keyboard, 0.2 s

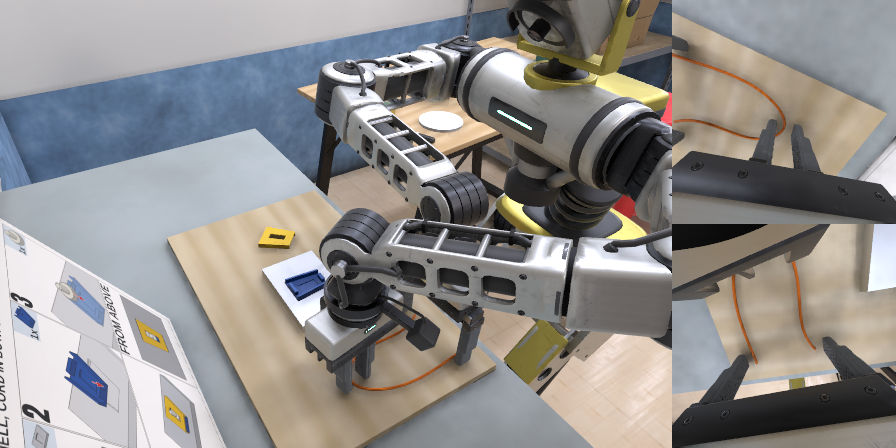R 130 525 465, 0 100 0, -57 0 82, 103. L 19 524 388, 0 100 0, -75 0 -66, 22. Base. Camera 555, 0 60 80, 100 1 0

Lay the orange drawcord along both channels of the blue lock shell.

R> f4 L> d1 f5
